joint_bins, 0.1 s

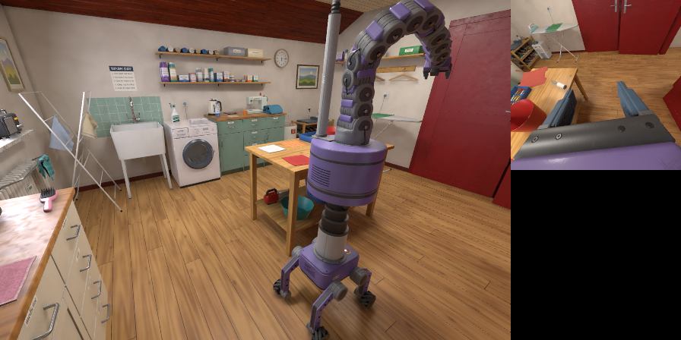R joints 18 -3 19 31 5 5 129, 537 -82 588, 86 21 -46, 25 -97 1, 76. Torso joints 183. Base. Camera -899 -645 553, 47 80 -38, 86 -51 -1

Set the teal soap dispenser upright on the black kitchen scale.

130 128 129 128 128 128 128 206 128 128 128 128
